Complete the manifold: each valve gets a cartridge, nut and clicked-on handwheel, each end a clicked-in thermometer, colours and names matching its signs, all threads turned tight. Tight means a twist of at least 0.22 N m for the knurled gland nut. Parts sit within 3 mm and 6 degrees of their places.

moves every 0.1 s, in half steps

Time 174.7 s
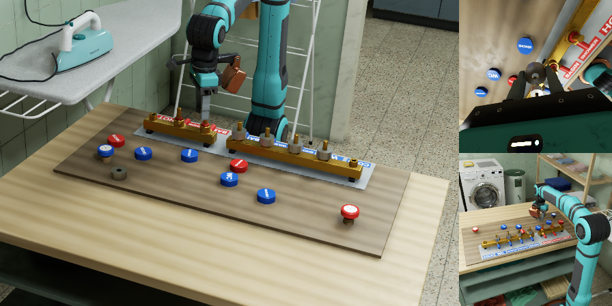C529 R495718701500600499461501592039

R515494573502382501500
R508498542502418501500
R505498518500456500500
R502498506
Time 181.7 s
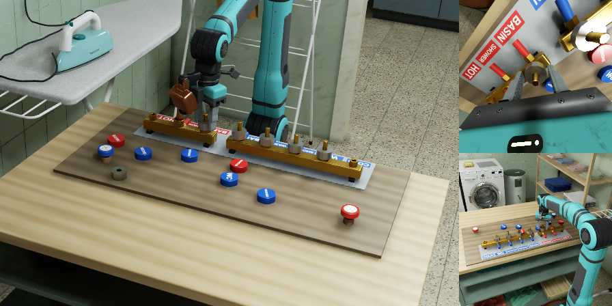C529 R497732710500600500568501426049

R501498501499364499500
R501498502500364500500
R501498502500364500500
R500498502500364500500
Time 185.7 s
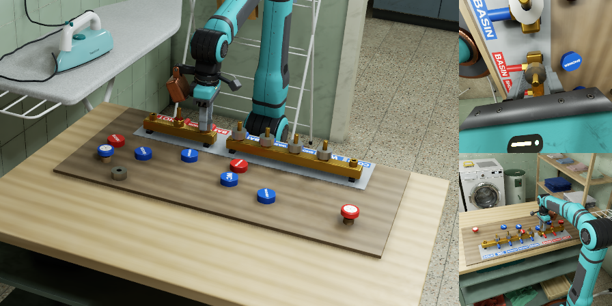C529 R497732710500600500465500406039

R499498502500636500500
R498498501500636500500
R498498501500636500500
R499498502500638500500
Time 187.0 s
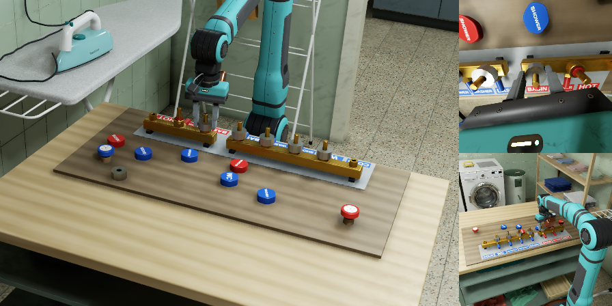C529 R497732710500600500402500520048

hold
hold
R502498502500492500500
R502498502500454500500
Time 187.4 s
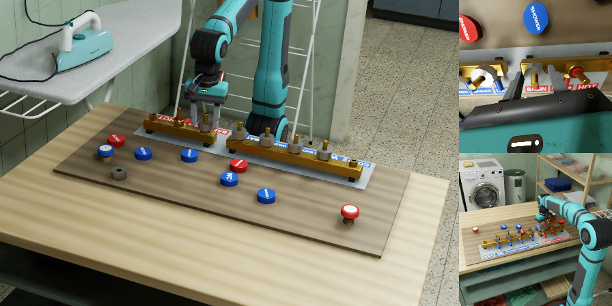C529 R497732710500600500402500519049

R500498502500410500500
R500498502500376500500
R500498502500362500500
R502498502500358500500
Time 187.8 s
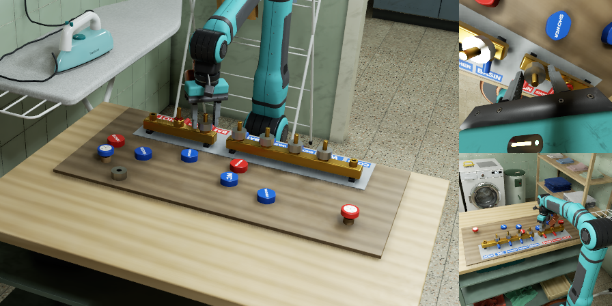C529 R497732710500600500409500459049

R501498503500358500500
R502498501499358502500
R501498501499358501500
R501498502498358501500
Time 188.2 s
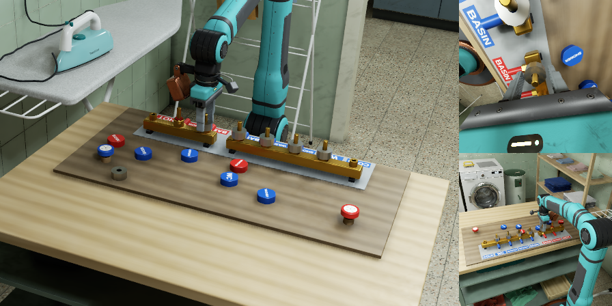C529 R497732710500600500460500408049

R501496502500358500500
R500498502500358500500
R500498502500358500500
R499498502500358500500
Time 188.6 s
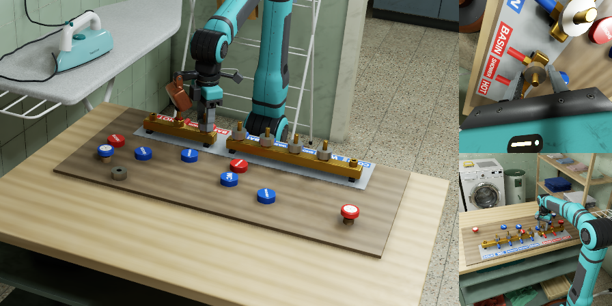C529 R497732710500600500551500414049

R501498503500358500500
R501498501500358500500
R501498502499358498500
R501496502499358498500
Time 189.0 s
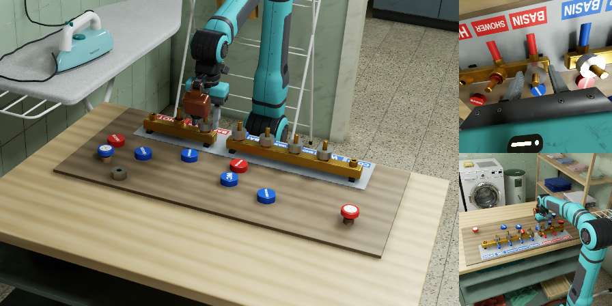C529 R497732710500600500598500480049

R500496502500358500500
R500498502500358500500
R500498502500366500500
R499498502500406500500
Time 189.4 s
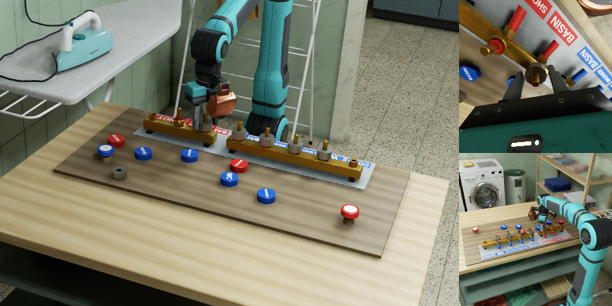C529 R497732710500600500581500559049

R502498501500450500500
R501498501
R501498501500496500460
R500498503500500500460
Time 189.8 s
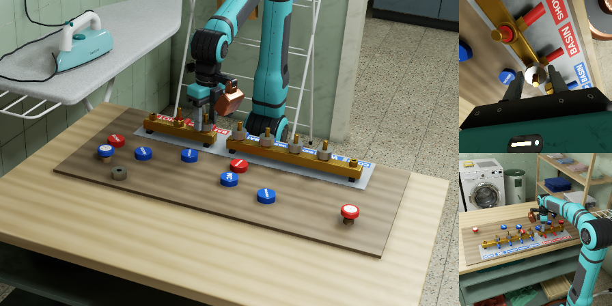C529 R497732710500600500566500575041

R500498503500502500460
hold
R500498500500508500500
R500498500500546500500
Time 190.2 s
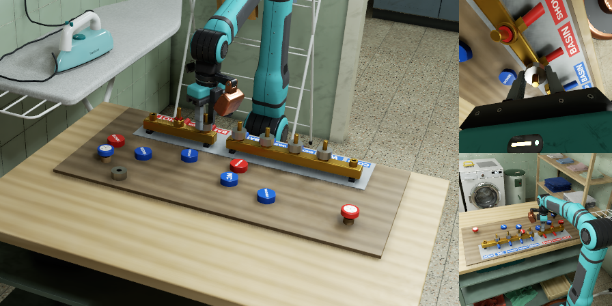C529 R497732710500600500567500574039

R500498500500592500500
R500498500500626500500
R499498502500638500500
R499498502500642500500
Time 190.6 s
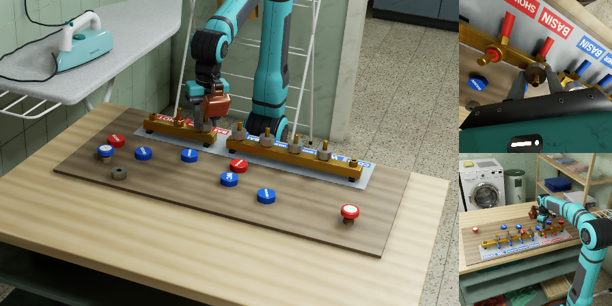C529 R497732710500600500597500523039

R500498500500644500500
R500498500500644500500
R498498500500644500500
R498498501500644500500
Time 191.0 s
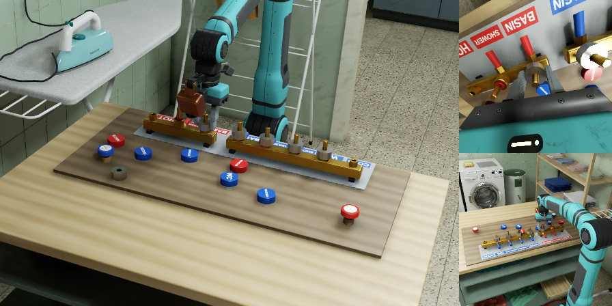C529 R497732710500600500582500443039

R498498501500644500500
R499498501500642500500
R499498502500642500500
R497498501500644500500
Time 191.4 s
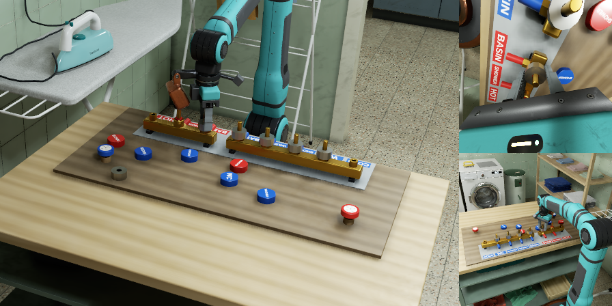C529 R497733710500600500513500401039

R498498502500644500500
R498498502500644500500
R498498501500644500500
R498498501500644500500
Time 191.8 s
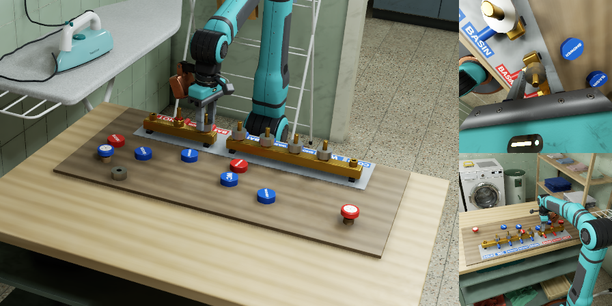C529 R497733710500600500435500424039

R498498501500642500500
R499498502500642500500
R499498502500636500500
R500498502500598500500
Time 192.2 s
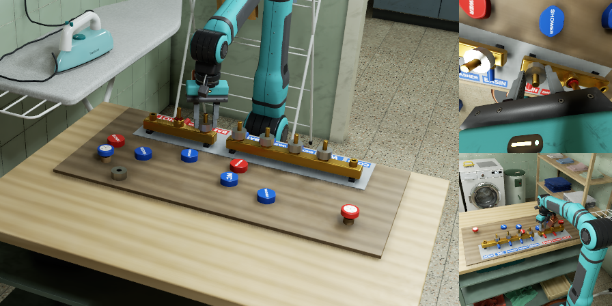C529 R497733710500600500400500497039

hold
R498498502500518500500
hold
hold
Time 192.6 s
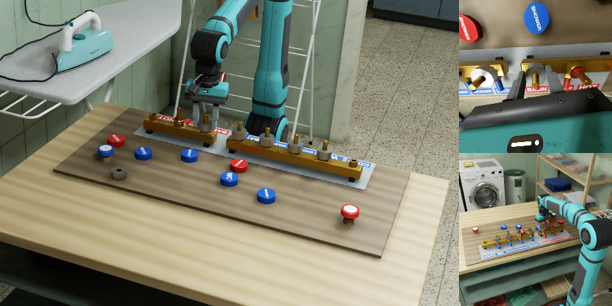C529 R497733710500600500402500519039

hold
R498498502500500500510
hold
hold
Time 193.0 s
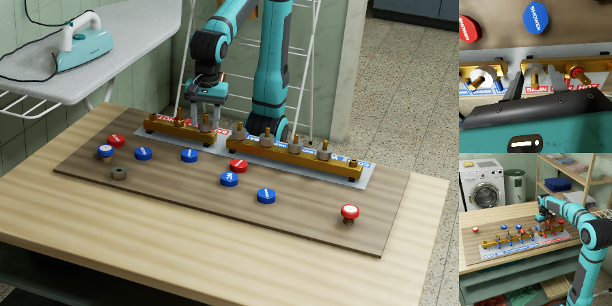C529 R497733710500600500402500520049

hold
R502496502500476500500
R502498502500430500500
R500498502500390500500
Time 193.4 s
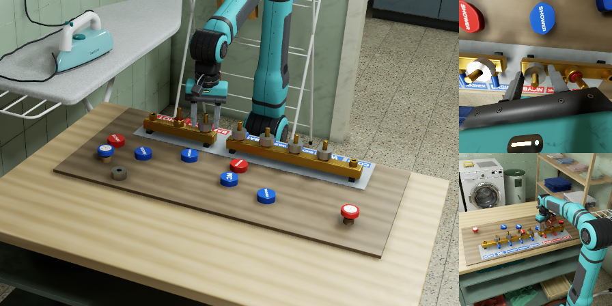C529 R497733710500600500400500498049

R500498502500366500500
R500498502500360500500
R501498503499358502500
R502498501499358502500
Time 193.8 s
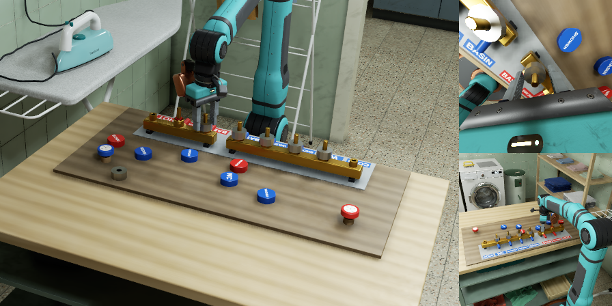C529 R497733710500600500434500425049

R501496501499358501500
R501496502500358500500
R501498502500358500500
R500498502500358500500
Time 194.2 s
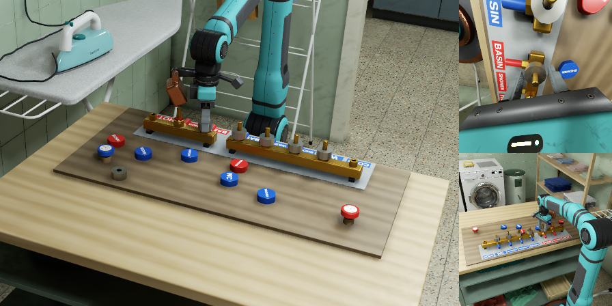C529 R497733710500600500511500401049

R500498502500358500500
R500498502500358500500
R501498503500358500500
R502498501498358499500
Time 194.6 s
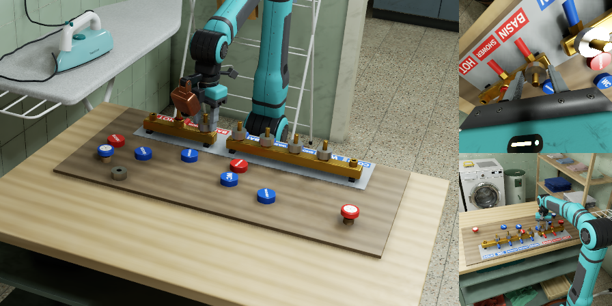C529 R497733710500600501582500442049

R501498502499360498500
R501498502500360500500
R501498502500358500500
R500498502500358500500
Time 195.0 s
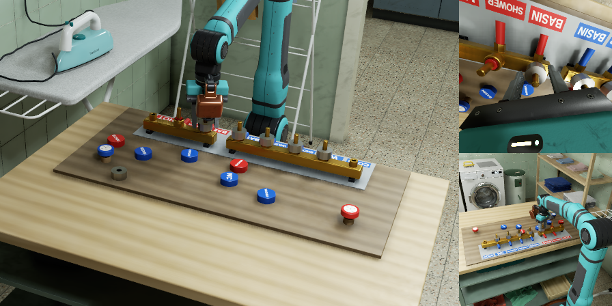C529 R497733710500600500598500522049

R500498502500358500500
R499498502500384500500
R501498503500428500500
hold
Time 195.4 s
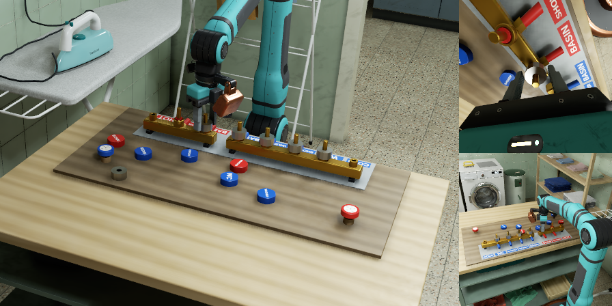C529 R497733710500600500569500573049

hold
R500496500499498499460
R500496500499500499460
R500498500500500500460
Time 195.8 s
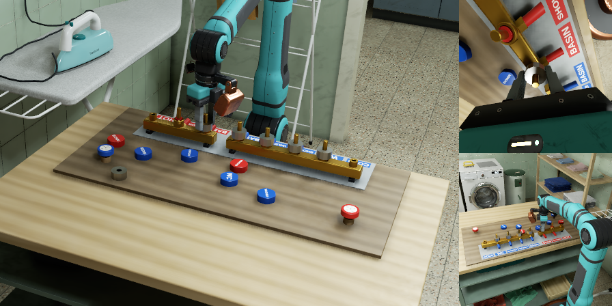C529 R497733710500600500566500575039

R500498500500500500490
R500498500500526500490
R500498500500570500490
R500498500500610500500
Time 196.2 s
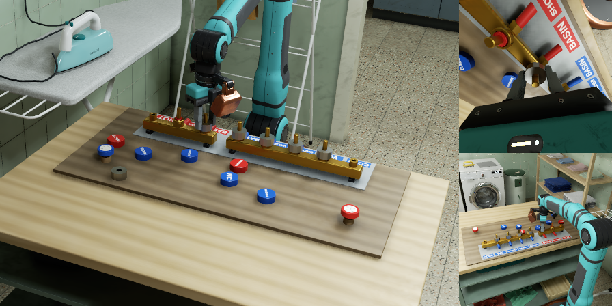C529 R497733710500600500581500559039

R500498500500634500500
R500498500500640500500
R500498500500642500500
R500498500500642500500
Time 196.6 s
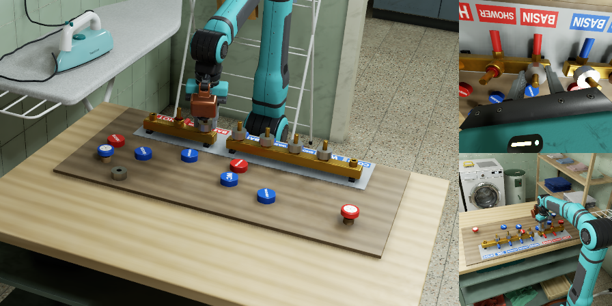C529 R497733710500600500598500482039

R498498500500644500500
R498498501500644500500
R498498501500644500500
R498498501500642500500
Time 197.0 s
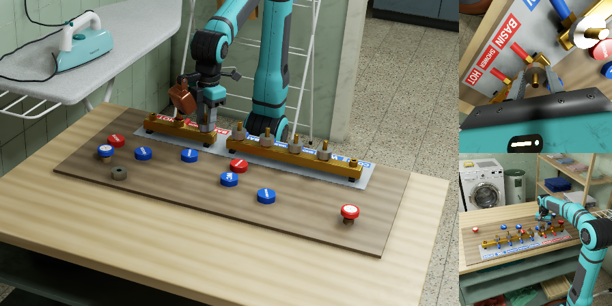C529 R497733710500600500561500421039

R499498502500642500500
R497498501500642500500
R498498501500644500500
R498498502500644500500
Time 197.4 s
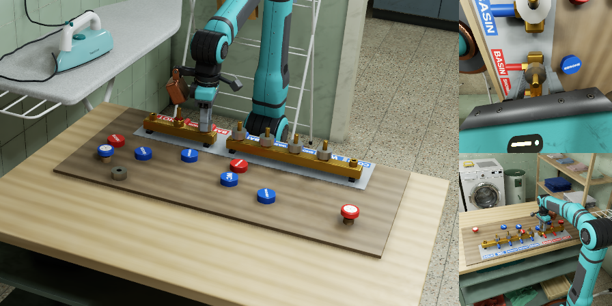C529 R497733710500600500473500404039

R498498502500644500500
R498498501500642500500
R498498501500642500500
R499498501500618500500
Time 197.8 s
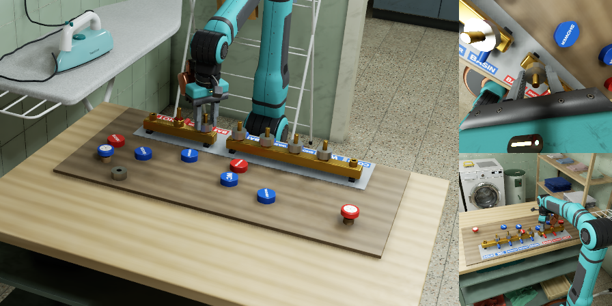C529 R497733710500600500411500455039

R499498502500574500500
hold
hold
R499498502500506500500
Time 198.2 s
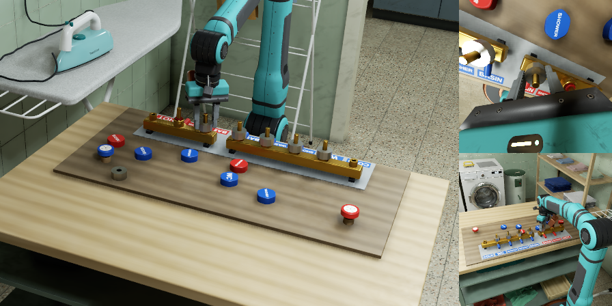C529 R497733710500600500403500474039

hold
hold
R499498502500504500517
hold
hold
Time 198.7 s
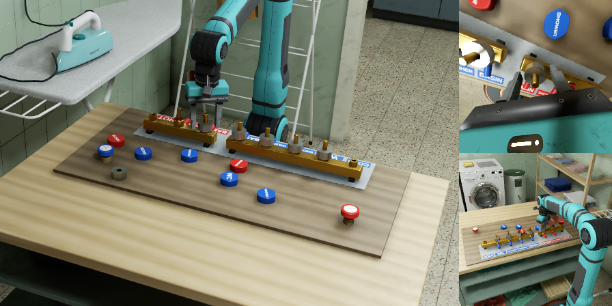C529 R497733710500600500403500475056

hold
R500492502
R500468502
R500440502500496500500
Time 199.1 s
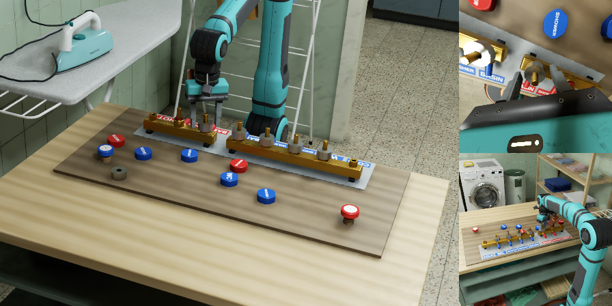C529 R497731710500600500403500476056

R497418497500476500500
R488414491500450500500
R463440469500418500500
R440472445500396500500
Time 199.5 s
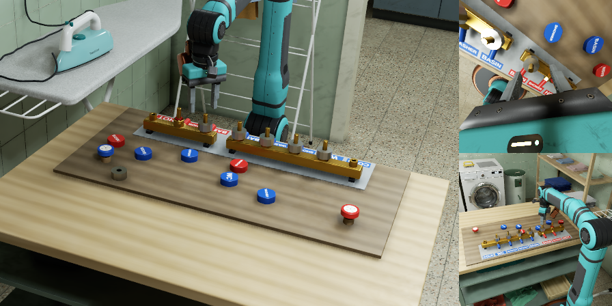C529 R495719708500600500412500453056

R416504424500382500500
R404520415500376500500
R402526414499372501500
R402530415498372501500
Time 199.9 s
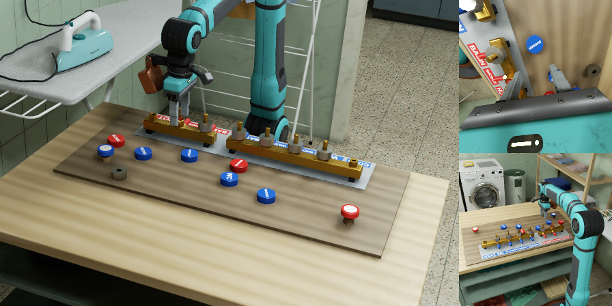C529 R480721695500600501464501407056

R405532415498372501500
R406532415498372500500
R403532413498372500500
R401532413498370500500
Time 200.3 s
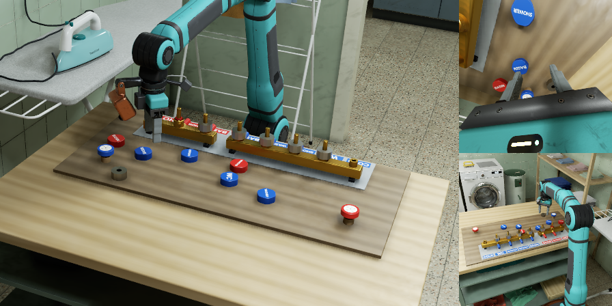C529 R461727678500600500547500411056

R403532415499372502500
R410530419499374502500
R427524435499378501500
R445516450498384501500
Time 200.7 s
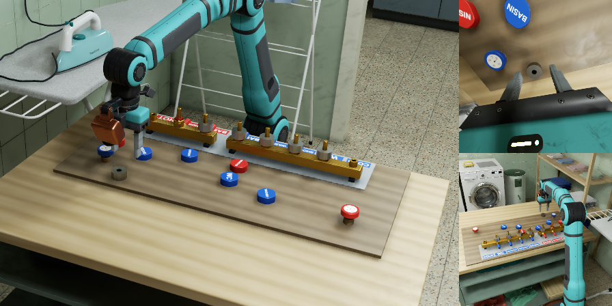C529 R446732664500600501594500466056

R467508471498416501500
R484502488498454501500
hold
R500498502500496500500
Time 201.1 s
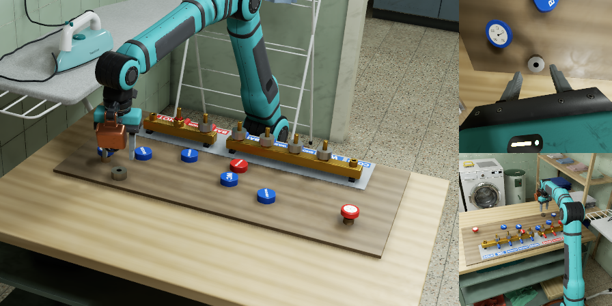C529 R443733662500600500600500494056

hold
hold
R502520500
R502542500500502500500
R502560500
